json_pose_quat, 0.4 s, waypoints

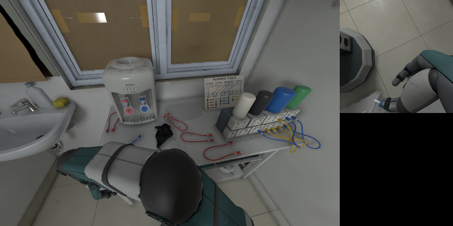R 128 435 827, 40 -60 -69, -58 41 -70, 16, tips 15 25 124, 15 69 126, 6 43 74. Base. Camera 22 190 1397, 73 15 -66, 20 -98 0
{"arm": {"position": [0.128, 0.435, 0.827], "rotation": [0.065, -0.378, 0.837, -0.390], "gripper": 0.016, "thumb": [0.015, 0.025, 0.124], "index": [0.015, 0.069, 0.126], "middle": [0.006, 0.043, 0.074]}, "base": [0.000, 0.000, 0.000]}

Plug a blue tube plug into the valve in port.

{"arm": {"position": [0.128, 0.434, 0.827], "rotation": [0.064, -0.378, 0.837, -0.390], "gripper": 0.058, "thumb": [0.015, -0.002, 0.126], "index": [0.018, 0.096, 0.126], "middle": [0.004, 0.067, 0.115]}}
